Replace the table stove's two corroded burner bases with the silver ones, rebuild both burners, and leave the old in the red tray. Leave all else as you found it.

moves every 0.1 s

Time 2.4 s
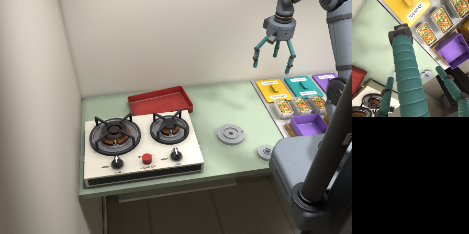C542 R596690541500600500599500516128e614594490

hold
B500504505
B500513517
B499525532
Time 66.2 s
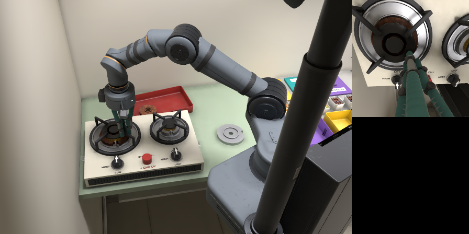C542 R452717471500600500556500583015e504618457

R500489499
R500477500e508491498
R501464502
R507458504
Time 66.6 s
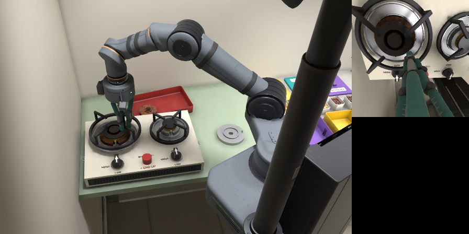C542 R453706471501600499556500583015e506614457

R517467510
R529480517
R539490523
R544494525
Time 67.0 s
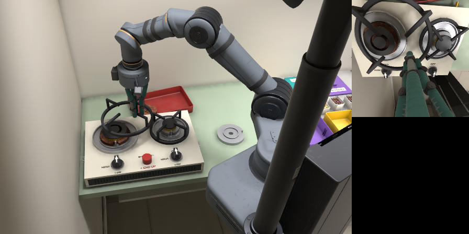C542 R467699480500600499556500583015e517606460

R547497525
R547498526
R547498526
R547497526
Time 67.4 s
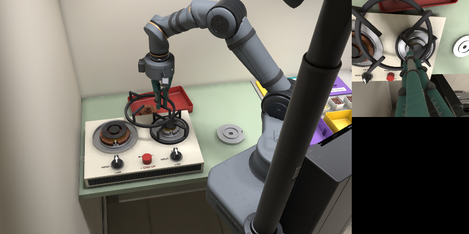C542 R487699492500600499555501583015e532601465

R547497526
R547497526e534497508
R546498526
R546498525
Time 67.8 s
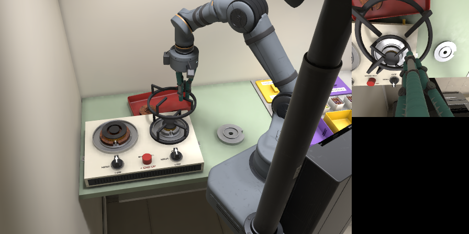C542 R508699504500600499555500583015e546600469

R546498526
R546498526
R547499526
R547502526
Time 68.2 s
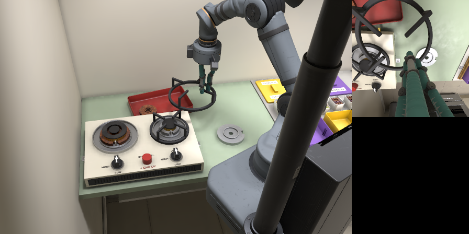C542 R528699515500600499555501583015e559599473

R544510525
R542517523
R541522523
R540523523
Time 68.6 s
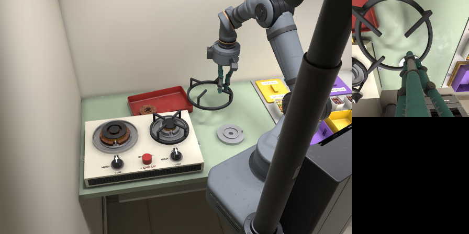C542 R547709526501600499556501583015e568603480

R540523523
R541523522e523520517
R540523522
R539523522
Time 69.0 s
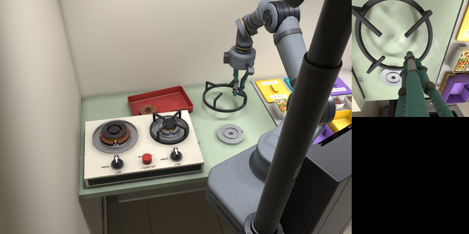C542 R565720537500600499556501583015e577612489

R534524520
R528524516
R517520509
R505514503
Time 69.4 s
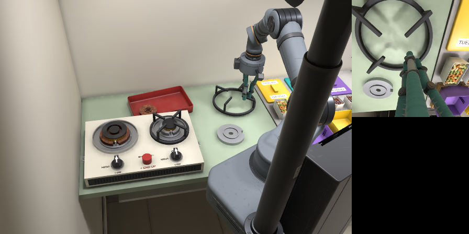C542 R575730543500600499556501583015e583621496

R500506500
hold
hold
R499501500500500500519
hold
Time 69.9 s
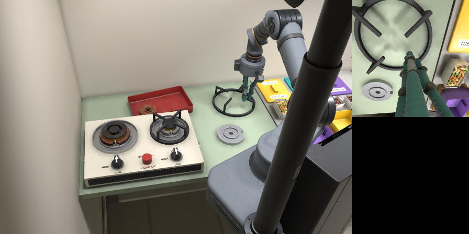C542 R575732543500600500556500583016e583622497

hold
hold
R500500499
hold
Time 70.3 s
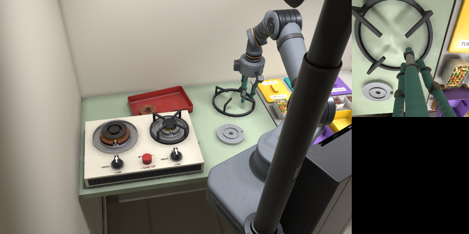C542 R575732543500600500556500583034e583622497

hold
hold
R500489500
R497479499500500500540
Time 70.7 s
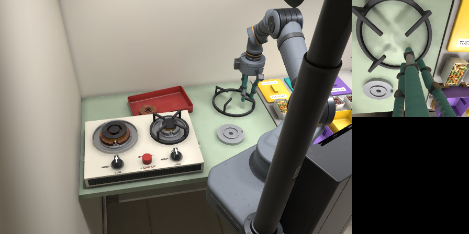C542 R575729543500600500556500583034e583621496

R489477494500500500540
R478480489500500500540
R466483484500501500540
R457487480499502500540
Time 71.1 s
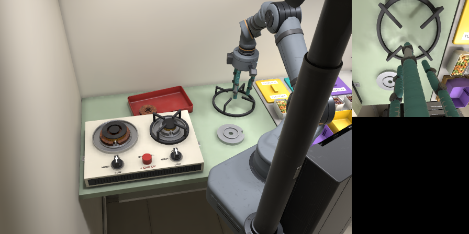C542 R564720537500600501557500582062e579613491

R454489479499503500540e475489487
R454489479500503500538e476491485
R454489478500503500500e475492486
R453488478499503500500
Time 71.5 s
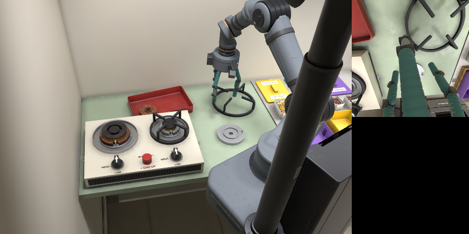C542 R543715527500600501561499580098e567608484

R454489478499503500500
R453490479500503501500
R454490478500503501500
R454491478499503500500
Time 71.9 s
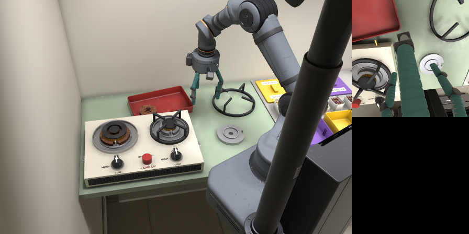C542 R523711517500600501565500576104e556605479

R453495478499502500500
R453498479500502500500
R452499478500503501500
R453500478500503501500e472507491
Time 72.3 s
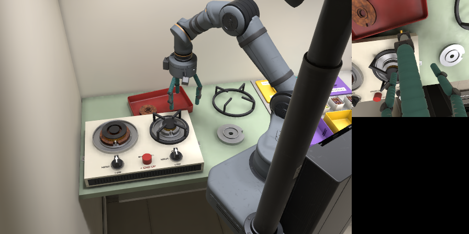C542 R502710507500600500568500574104e542605474

R453500478500503500500e470510491
R453500478500503500500
R452500478500503501500
R453500479500503501500
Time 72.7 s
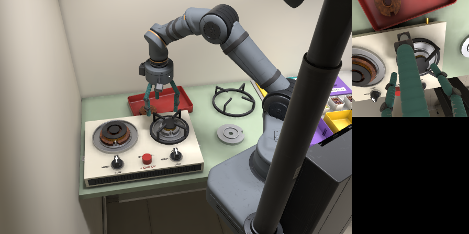C542 R481710497500600500571500570104e529609470

R453500478500503501500
R453500478500503501500
R453501478500502500500
R453503479500502500500
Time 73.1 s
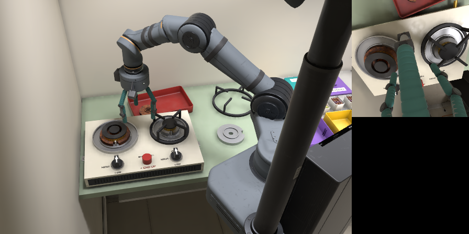C542 R461710487501600500574500567104e513614466

R453505478500502501500
R456506479
R465505484
R475504489
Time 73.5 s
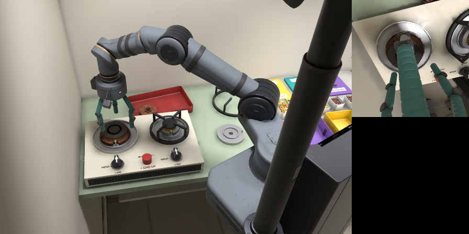C542 R443712478500600500575500566104e498620461

R488502495501501501500
R497500499
R500499500
hold
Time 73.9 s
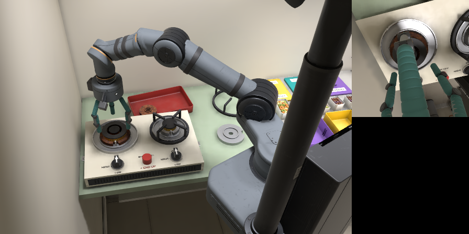C542 R441713477500600501576500565104e495622460

R500502500
R500509500
R500516500499500500500e498512503
R500518500e498513503
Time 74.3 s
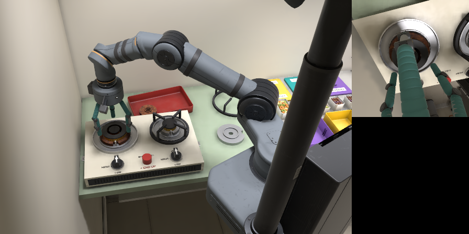C542 R441717477500600500576500565104e495624460

R499515501e498510502
R500509500
hold
hold
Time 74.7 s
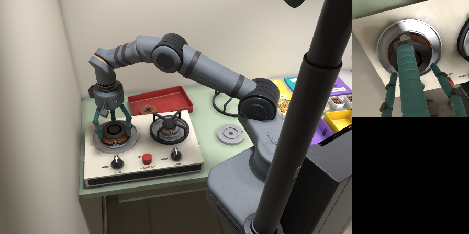C542 R441721477500600500576500565104e495627461

R500500501500500500460
R500500500500500500460
R500500500500499500460
R500500500500499500460
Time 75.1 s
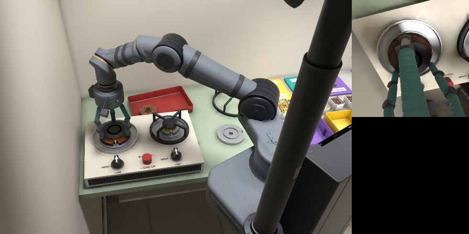C542 R441721477500600500575500566093e495627461

R500500500500500500460
R500500500500501500490
R500500500500500500490
R500500500500500500490
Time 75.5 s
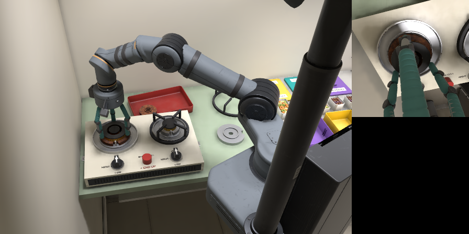C542 R441720477500600500575500566092e495627461

hold
hold
R501490500
R503480500
R512477500
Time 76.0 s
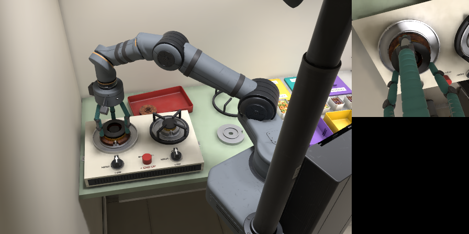C542 R442716478499600500576501565092e496624460

R523481501
R536487502
R547493502
R552496502
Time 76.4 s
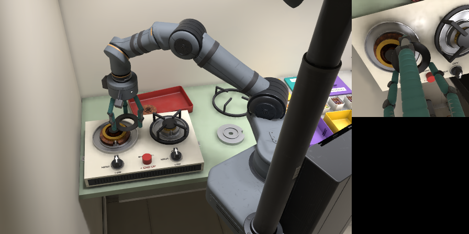C542 R457711478499600501576500565092e509614461

R553497502
R553498501
R552499502
R552499502e538489499
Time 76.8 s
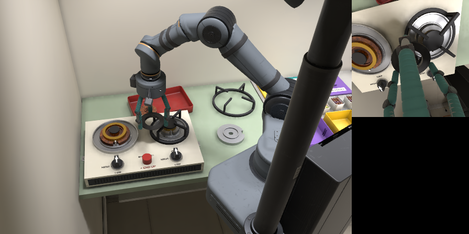C542 R480710480499600500576501565092e528605460

R552499502
R553499502
R552500502
R552500502
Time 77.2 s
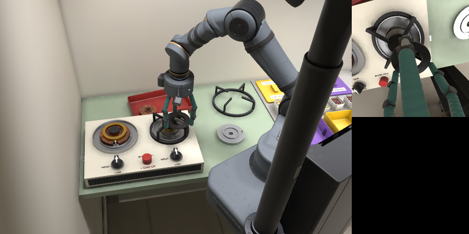C542 R503710481499600500576501566092e545600459

R553500502
R552502501
R552506502
R549511502
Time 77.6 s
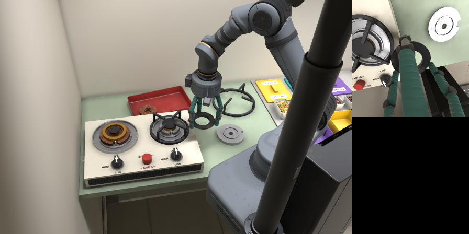C542 R526711482499600500576501566092e560595457

R549516502
R548519502500500499500
R548520502
R549520502e523508505
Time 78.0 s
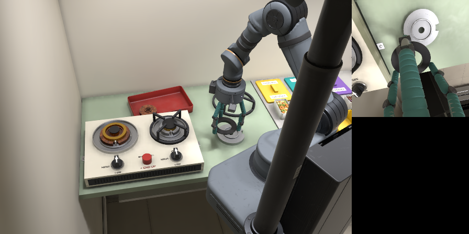C542 R548720484499600500575501566092e570596459

R549520502
R548519501
R548519502
R548520502e524510516
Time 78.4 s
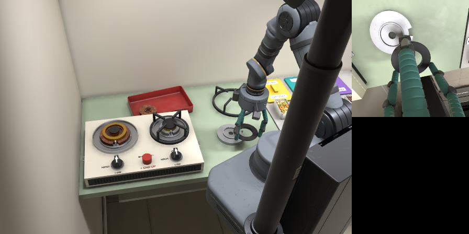C542 R569729485499600500575501566092e581601464

R547520502e525513519
R540522502e523516517
R531524501
R518521500
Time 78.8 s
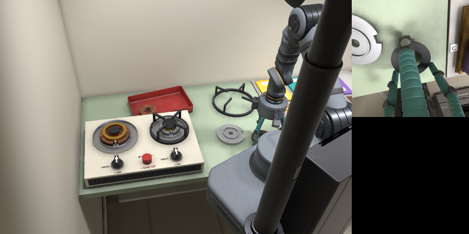C542 R587739486499600500575501566092e591608472

R507515500
R501507501
hold
R500501500
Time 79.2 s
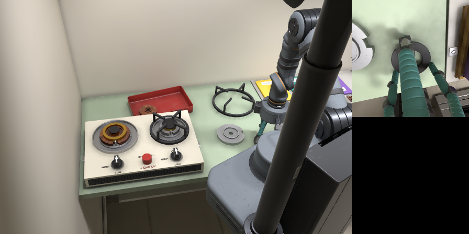C542 R589743486500600500576500566092e592611474

hold
R500500500
hold
hold
hold
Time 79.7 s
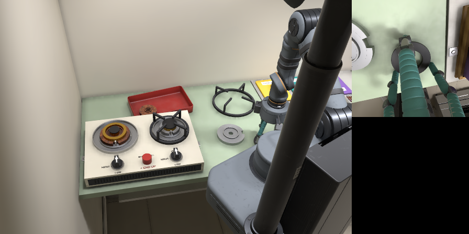C542 R589743486500600500576500565092e592611474

R500500500500500500513
hold
hold
hold
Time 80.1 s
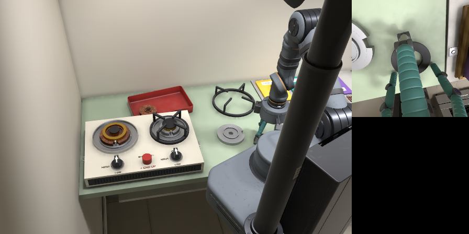C542 R589743486500600500576500565105e592611474

hold
hold
R499491500
R495481500500500500496
R483477499
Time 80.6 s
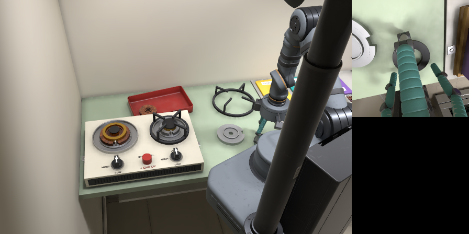C542 R588739486500600500576500566104e592607471

R471477498
R460478499
R454480498
R452481498
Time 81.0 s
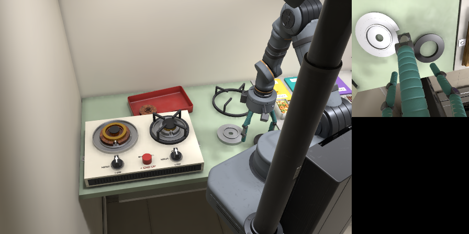C542 R572729485500600500576500565101e581600466

R452481498
R452481498
R452481498
R451481498
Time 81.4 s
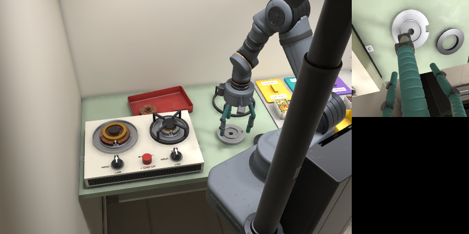C542 R550720484500600500576500565101e570595461

R451481498
R451482498
R452485498
R450491498e474506500
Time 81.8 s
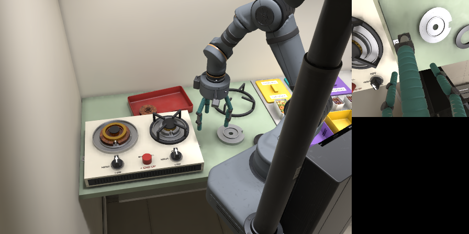C542 R529712482500600500576500565101e559593459

R448496499
R448499498
R448500498
R448501498
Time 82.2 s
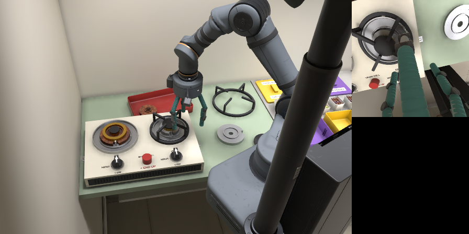C542 R506711481500600500576500565101e544598460

R449500498
R448500498
R448500498
R448500499
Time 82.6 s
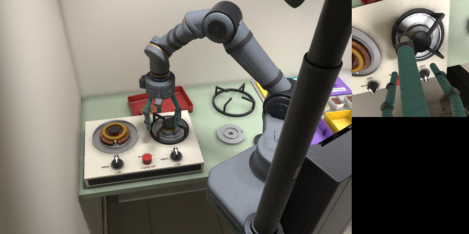C542 R483711480501600499576500565101e527604461

R448500498
R449502498
R448503498
R449505498
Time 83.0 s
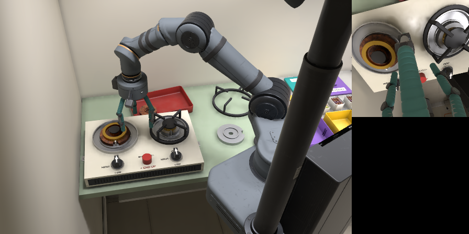C542 R460712478501600499576500565101e509612461

R452507498
R461506499e471524498
R473504500e480516498
R487501501e491507499
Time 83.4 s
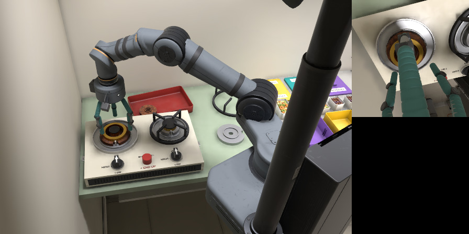C542 R442714477501600499576500565101e495621460

R496500500
hold
hold
R499509501
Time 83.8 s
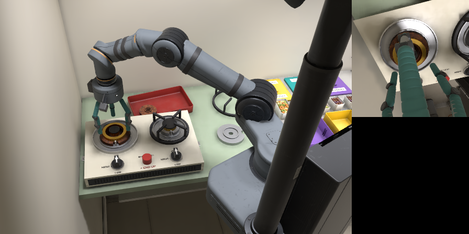C542 R442714477500600500576500566101e495622460

R499517501
R500519500
R500515500
R500509500
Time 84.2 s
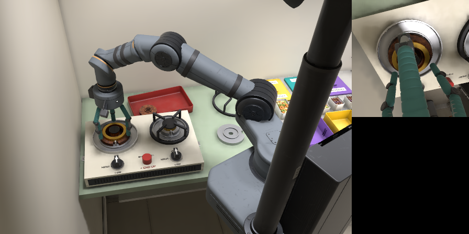C542 R441722477500600500575500566101e493626460

hold
hold
R501499500500500500460
R501500500500500500460
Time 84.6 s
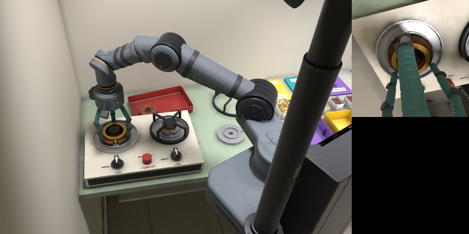C542 R441722477500600500575500566099e493626460

R500500500500500500460
R500500500500500500460
R500500500500500500460
R500500500500500500490
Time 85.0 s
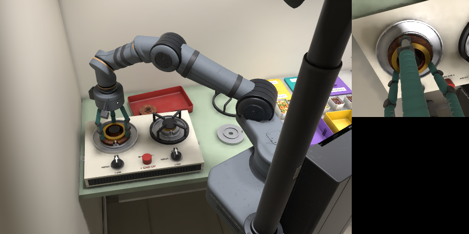C542 R441722477500600500576500566088e493626460

R500500500500500500490
R500500500500500500490
hold
hold
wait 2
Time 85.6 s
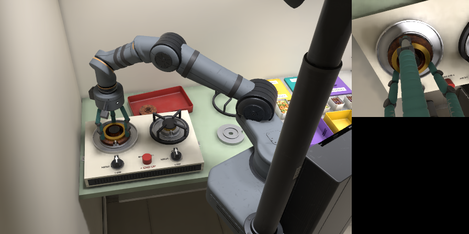C542 R441722477500600500576500566088e493626460

R500489500
R502478501
R508474504
R516476507
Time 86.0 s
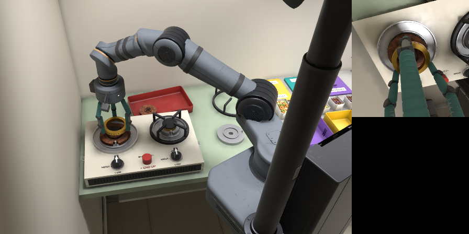C542 R444714479500600500575500566088e496621460

R529483514
R541491520
R547495523
R547496523
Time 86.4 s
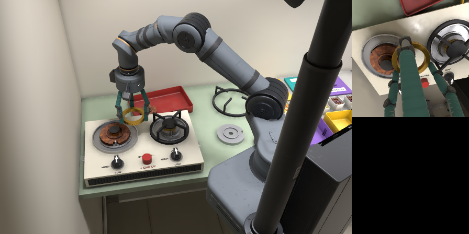C542 R461710488499600500575501566088e509613465

R547498523
R548499523e536492512
R548499523
R549499524
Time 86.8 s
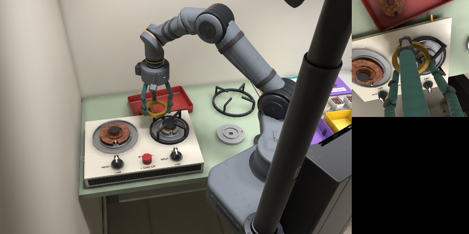C542 R483710499499600500575501566088e525608470

R548500523
R547499523
R548499523
R548500523
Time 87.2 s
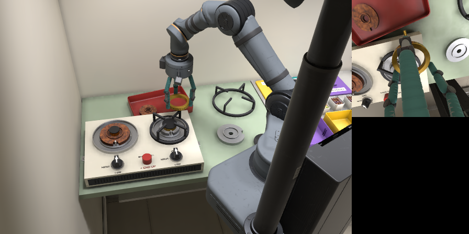C542 R504710509499600500575501566088e539605475

R546504523
R543510522
R539522519
R534533517
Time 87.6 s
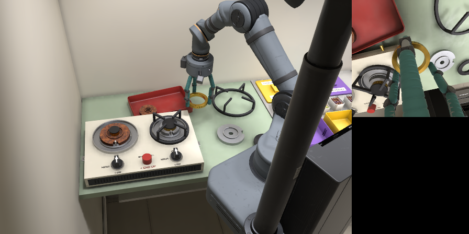C542 R522718519499600499576501566088e550606481

R531538516
R529540514e513525517
R521540510e508529516
R511539505
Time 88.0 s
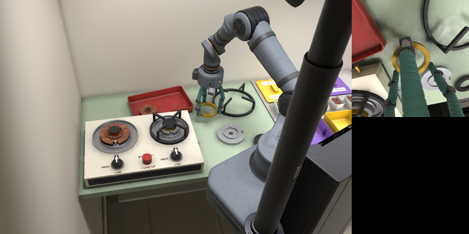C542 R533736524500600499576501565088e555618489

R503530501
R500518500
R499507500
hold
